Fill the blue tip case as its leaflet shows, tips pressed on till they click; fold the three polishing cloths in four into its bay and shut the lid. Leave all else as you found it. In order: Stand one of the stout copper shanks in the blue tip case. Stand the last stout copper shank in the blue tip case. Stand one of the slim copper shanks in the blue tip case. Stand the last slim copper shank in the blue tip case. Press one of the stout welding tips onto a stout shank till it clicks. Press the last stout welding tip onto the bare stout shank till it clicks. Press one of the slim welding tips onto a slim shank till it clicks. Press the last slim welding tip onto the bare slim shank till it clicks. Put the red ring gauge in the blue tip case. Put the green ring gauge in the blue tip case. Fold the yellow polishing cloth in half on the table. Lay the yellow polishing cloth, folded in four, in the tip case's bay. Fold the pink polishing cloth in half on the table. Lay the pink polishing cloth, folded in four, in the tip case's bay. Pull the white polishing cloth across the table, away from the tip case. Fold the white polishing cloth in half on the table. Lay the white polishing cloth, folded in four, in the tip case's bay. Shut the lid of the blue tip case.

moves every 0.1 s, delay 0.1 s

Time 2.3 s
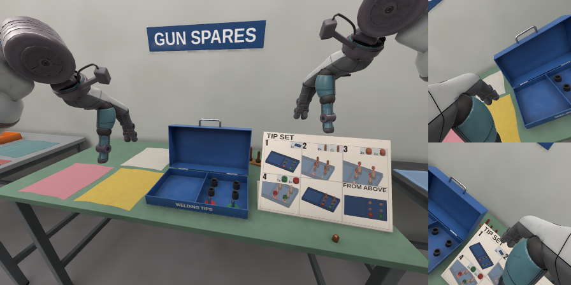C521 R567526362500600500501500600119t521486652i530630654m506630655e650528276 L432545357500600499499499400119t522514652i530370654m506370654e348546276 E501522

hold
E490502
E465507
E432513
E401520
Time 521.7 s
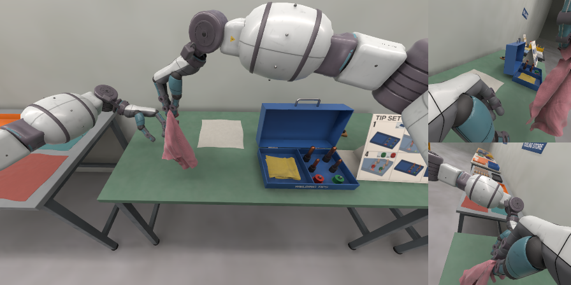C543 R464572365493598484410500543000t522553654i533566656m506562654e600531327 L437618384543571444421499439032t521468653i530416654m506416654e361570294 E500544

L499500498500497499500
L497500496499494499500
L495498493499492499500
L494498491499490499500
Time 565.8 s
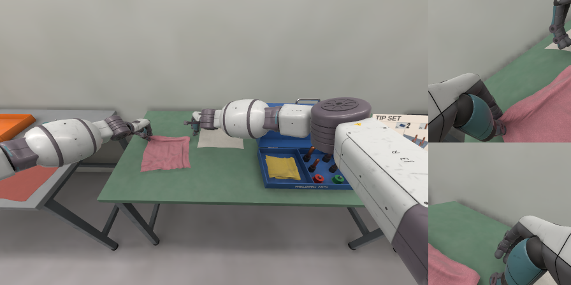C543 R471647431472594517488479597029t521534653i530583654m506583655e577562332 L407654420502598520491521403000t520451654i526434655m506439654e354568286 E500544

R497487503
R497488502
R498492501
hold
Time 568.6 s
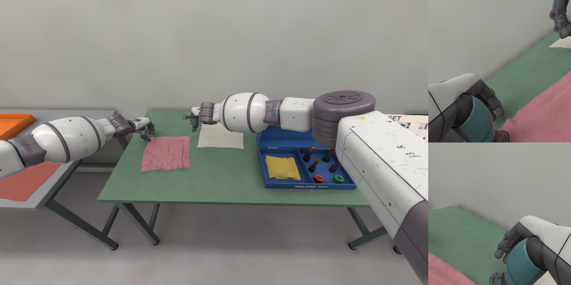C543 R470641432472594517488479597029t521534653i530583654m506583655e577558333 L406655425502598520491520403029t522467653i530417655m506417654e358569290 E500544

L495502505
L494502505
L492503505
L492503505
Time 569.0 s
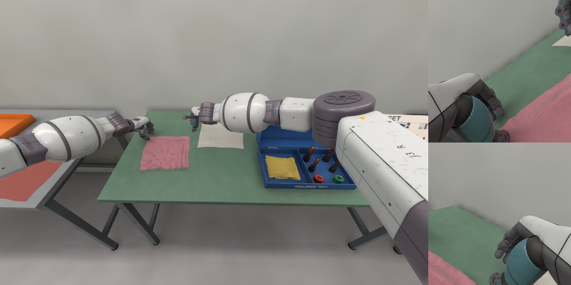C543 R470641432472594517488479597029t521534653i530583654m506583655e577558333 L404656427502598520491520403028t522466653i530417655m506417654e358569291 E500544

L492502505t499501501
L492502505t498501501
L492500505e501496503
L492498505e501494503
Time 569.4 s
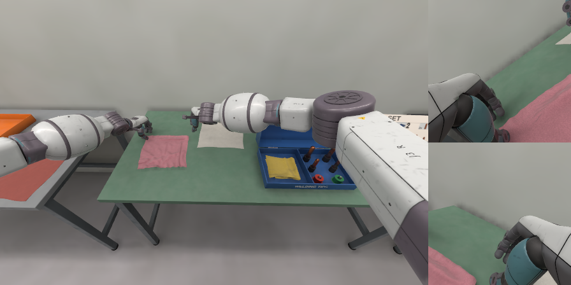C543 R470641432472594517488479597029t521534653i530583654m506583655e577558333 L401655429502598520491520402028t522465653i530417655m506417654e359568292 E500544

L492495505t498502500
L493491505t500501500
L494490504t501500500
R500500500 L496488504
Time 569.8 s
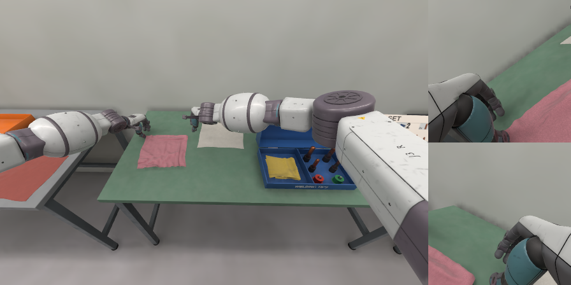C543 R470642432472594517488479597029t521534653i530583654m506583655e577558333 L398653431502598520491521403029t521467654i530417655m506417654e359566293 E500544

L496488503
L496489503
L498493502
hold
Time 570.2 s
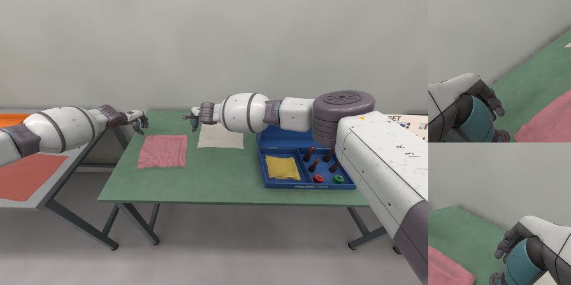C543 R470642432472594517488479597029t521534653i530583654m506583655e577558333 L396648433502598521491521403029t521467654i530417655m506417654e359564293 E500544

hold
hold
R498500498500499499500t500497500i500503500m500503500 L500499498t500503499i500497500m500497500
R496501495499499498500t500493500i500507500m500507500 L501498495499500500500t500507499i500494500m500494500
R493501491498499497500t500490500i500510500m500510500 L502495490497500500500t500510500i500491500m500491501
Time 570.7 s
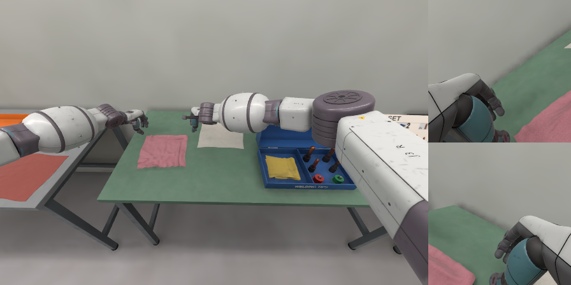C543 R469642432473595516487480597032t521532653i530584654m506584655e577558333 L396648432502598520491520403032t521468653i530416655m506416654e358563293 E500544

R490501487497499495500t500489500i500510500m500510500 L504493485496500501500t500511500i500490500m500490500
R487502483496499494500t500493500 L505491481495499501500t500507500m500493500
R485504481495498493500 L505492479495499501500e491489492
R484504480495498492500 L505491478494500501500
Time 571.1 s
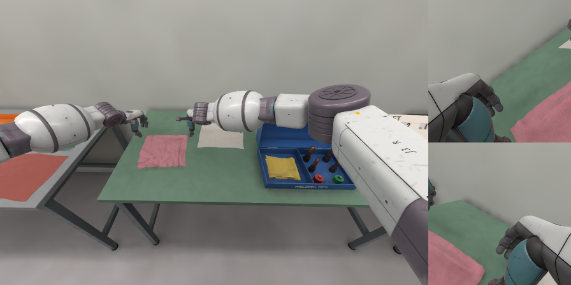C543 R465643426479597512485485598054t521521653i530595654m506595655e573555334 L398645425501599515492515401053t521479653i530405655m506405654e355561290 E500544

R484502481495498492500 L505490478494500501500
R484503480495498493500 L506490478494500500500
R485504480495498493500 L506491478494500500500
R485504481496498493500 L506491479494500501500
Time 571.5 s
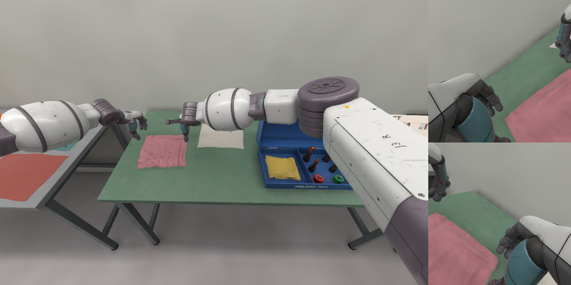C543 R459645417489599504481494598055t521521653i530596654m506596655e566552336 L400641415500600507492507401054t521479653i530405655m506405654e352557286 E500544

R487504482496499493500 L506493479494500501500
R491508481497499495500 L505499480
R496511482498499497500 L504505481497500500500e494496492
R501513484498499498500 L504510483
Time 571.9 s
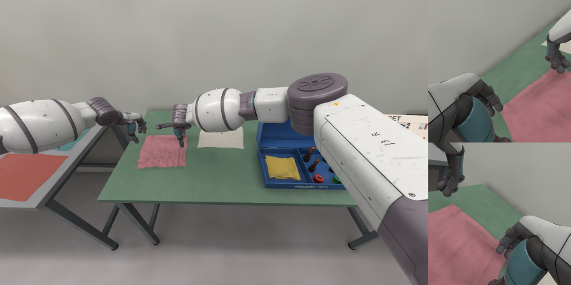C543 R455647409498600500479500598055t521521653i530596654m506596655e560550336 L403640406499600501492501400054t521479653i530405655m506405654e349555283 E500544

R503512487 L504510486
R503509492 L502509490
R501506495 L502505494
L500503497
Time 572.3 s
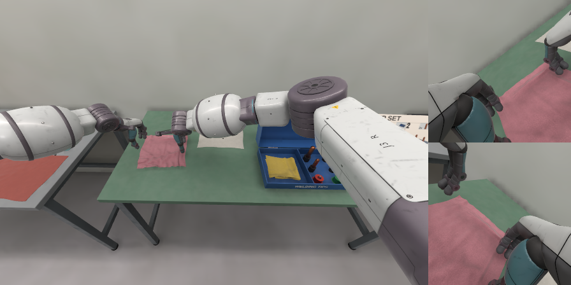C543 R456652404499600498478501598055t521521653i530596654m506596655e561552336 L404643401499600500492500400054t521479653i530405655m506405654e347555280 E500544

R500501499 L500501499
hold
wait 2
L500501500
R500501500 L500503500
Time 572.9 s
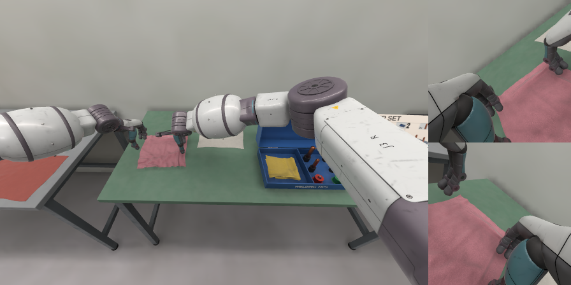C543 R456652403499600498478502598055t521521653i530596654m506596655e561552336 L404644400499600500492499400054t521479653i530405655m506405654e347555279 E500544

R499501501 L501506500500499500500
R497501502501501499500 L502508500500498500500
R496501502 L502510501500498499500
R496501501 L501512501500498499500
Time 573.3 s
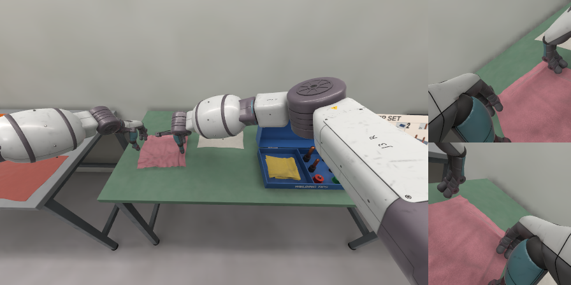C543 R455652404499600499479501598055t521521653i530596654m506596655e560553336 L404646400499600499493499400054t521479653i530405655m506405654e347556280 E500544

R497501502 L501513500500498500500
R497501502501500500500 L502512499500498500500
R497502502 L502510500
R497501502 L502509500500499500500
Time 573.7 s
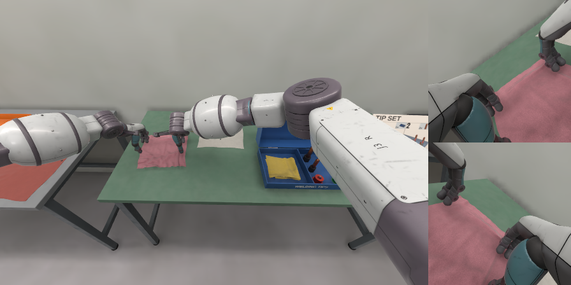C543 R454653404500600499479501598055t521521653i530596654m506596655e558553336 L405651400500600499496499400054t521479653i530405655m506405654e348559281 E500544

L502507500500499500500
R499501501 L501505500
R500501500
hold
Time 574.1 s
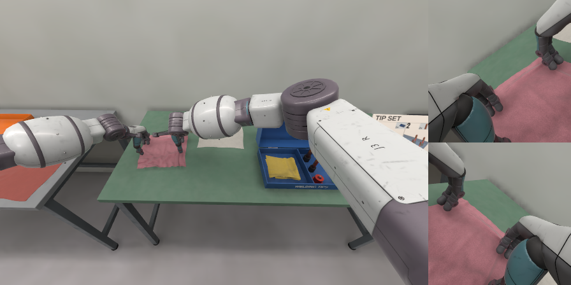C543 R453653405500600500479500598055t521521653i530596654m506596655e557553336 L406654400500600499497499400054t521479653i530405655m506405654e349560282 E500544

hold
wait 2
R500501500 L500501500
R500503500 L500503500
R500504500 L500504500
